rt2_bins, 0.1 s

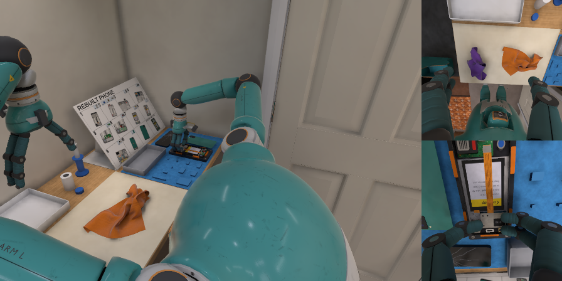R 430 -540 25, 0 0 -100, 0 100 0, 27, tips 0 -23 129, 12 22 130, -12 21 130. L 481 44 313, 0 0 -100, 0 -100 0, 126, tips 0 75 145, 12 -74 147, -12 -74 147. Base. Camera -38 379 664, 29 -81 -50, -94 -34 2

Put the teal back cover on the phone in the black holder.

0 129 128 133 128 128 128 182 128 128 128 128 128 128 128 128 128 128 128 128 128 128 128 0 128 128 128 128 128 128 128 128 128 128 128 128
